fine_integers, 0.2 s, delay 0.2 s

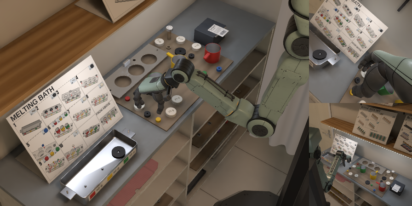R 550 -148 107, 0 0 -100, 90 -43 0, 63, tips 19 15 149, 31 98 150, 8 97 150, -14 49 80. Base. Camera 479 1080 1422, 3 -69 -72, -100 -4 0
55016,-14760,10741,-26586,-16703,-97,6326,1918,1513,14884,3103,9753,15003,827,9747,14977,-1361,4854,7976,0,0,0

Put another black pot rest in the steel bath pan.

49165,-22603,10691,-28324,-13582,34,6375,1929,1509,14884,3100,9707,15004,824,9711,14977,-1360,4853,7986,28,1,2
